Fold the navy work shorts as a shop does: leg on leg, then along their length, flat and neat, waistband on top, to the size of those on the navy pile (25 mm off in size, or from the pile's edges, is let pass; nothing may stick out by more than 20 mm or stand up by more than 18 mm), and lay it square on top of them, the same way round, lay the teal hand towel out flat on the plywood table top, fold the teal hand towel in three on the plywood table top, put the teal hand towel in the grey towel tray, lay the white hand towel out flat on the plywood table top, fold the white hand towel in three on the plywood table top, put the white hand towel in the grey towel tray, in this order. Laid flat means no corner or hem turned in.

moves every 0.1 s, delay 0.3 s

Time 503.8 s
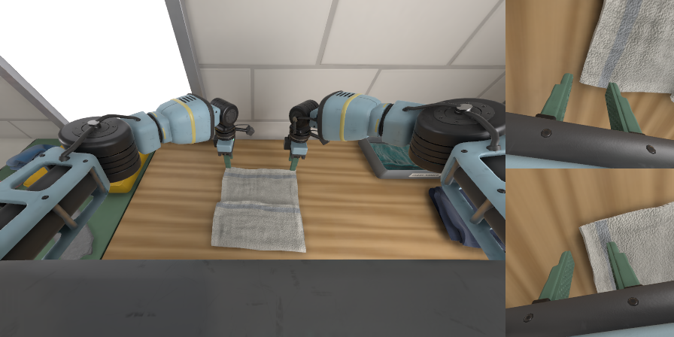C552 R541632356500600491494491401042e585549304 L479632360499600491495491401042e436557305 E500552

R500503500
hold
hold
hold
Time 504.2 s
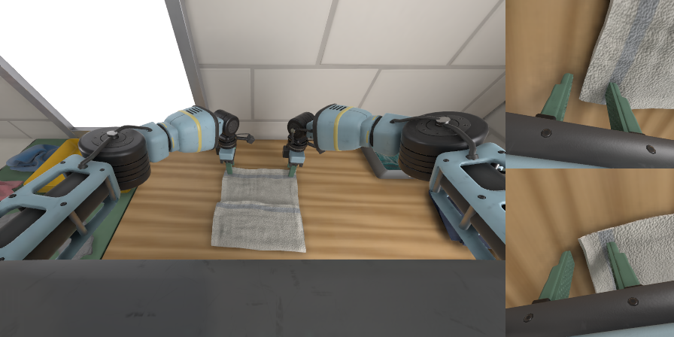C552 R541641355499600492494492401042e584554304 L480641360500600491495491401042e439562304 E500552

R500501500 L500501500
R500503500 L500502500
R500504500 L500503500
R500503500 L500504500
R500503499 L500504499
R500503499 L500503499
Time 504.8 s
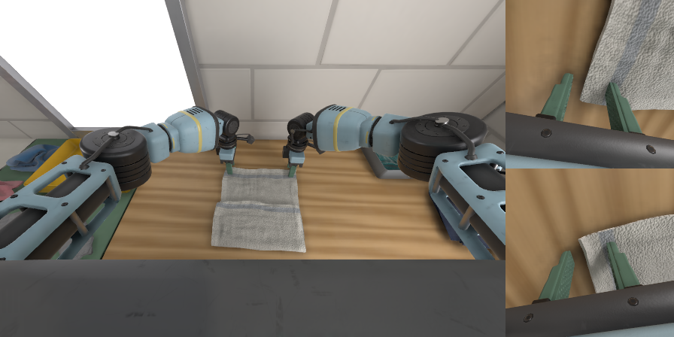C552 R541642355499600492494492401042e584554304 L480641360500600491495491401042e439562304 E500552

R500503500 L500504499
R500503500
R500504500
R500504500500500500495 L500503499499501500495
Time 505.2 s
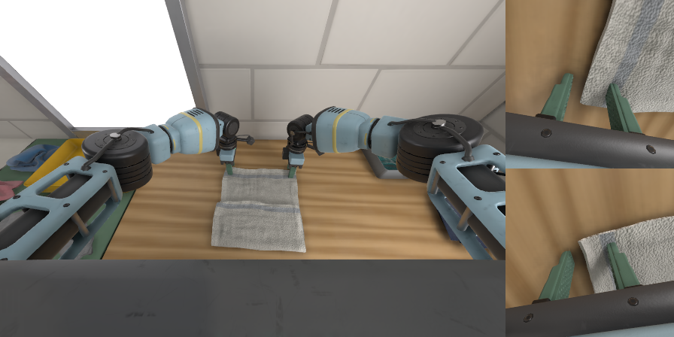C552 R541643355499600492494492401042e583555304 L480642360500600492495492400042e439563304 E500552

R500504499 L500504498
R500503498499500500494 L500504498499500500492
R500503497 L500503497
R500503497499500500495 L500503496499500500495
